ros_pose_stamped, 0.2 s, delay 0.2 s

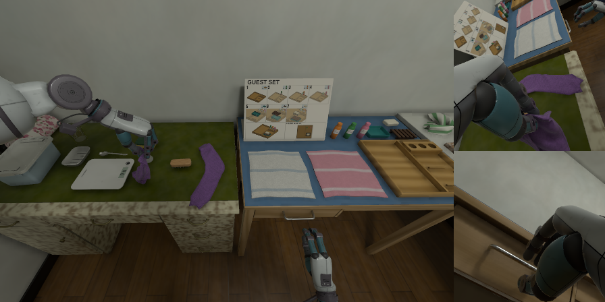R 465 -312 657, 97 1 -24, 24 0 97, 26, tips 21 35 153, 30 81 154, 5 81 154. L 641 281 949, -1 4 -100, -31 95 4, 0, tips 20 -47 153, 30 -64 155, 5 -62 154. Base. Head 0 46. Camera 216 0 1395, 70 0 -72, 0 -100 0
right_pose: {position: {x: 0.4653, y: -0.3116, z: 0.6568}, orientation: {x: 0.555, y: 0.559, z: 0.438, w: 0.434}}
right_gripper: {position: 0.0261}
right_thumb: {thumb_x: 0.0215, thumb_y: 0.0345, thumb_z: 0.1531}
right_index: {index_x: 0.0297, index_y: 0.0811, index_z: 0.1545}
right_middle: {middle_x: 0.0054, middle_y: 0.0809, middle_z: 0.1541}
left_pose: {position: {x: 0.6409, y: 0.2814, z: 0.9492}, orientation: {x: 0.156, y: -0.987, z: -0.021, w: 0.003}}
left_gripper: {position: 0.0000}
left_thumb: {thumb_x: 0.0202, thumb_y: -0.0468, thumb_z: 0.1532}
left_index: {index_x: 0.0304, index_y: -0.0635, index_z: 0.1552}
left_middle: {middle_x: 0.0052, middle_y: -0.0622, middle_z: 0.1544}
base: {forward: 0.0000, left: 0.0000, turn_left: 0.000}
head: {pan: -0.002, tilt: 0.800}

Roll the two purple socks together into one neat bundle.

right_pose: {position: {x: 0.4652, y: -0.3117, z: 0.6565}, orientation: {x: 0.555, y: 0.559, z: 0.438, w: 0.433}}
right_thumb: {thumb_x: 0.0218, thumb_y: 0.0351, thumb_z: 0.1532}
right_index: {index_x: 0.0296, index_y: 0.0816, index_z: 0.1541}
right_middle: {middle_x: 0.0058, middle_y: 0.0816, middle_z: 0.1548}
left_pose: {position: {x: 0.6236, y: 0.2571, z: 1.0056}, orientation: {x: 0.238, y: -0.970, z: -0.044, w: 0.016}}
left_thumb: {thumb_x: 0.0256, thumb_y: -0.0805, thumb_z: 0.1386}
left_index: {index_x: 0.0282, index_y: -0.0391, index_z: 0.1437}
left_middle: {middle_x: 0.0065, middle_y: -0.0514, middle_z: 0.1480}
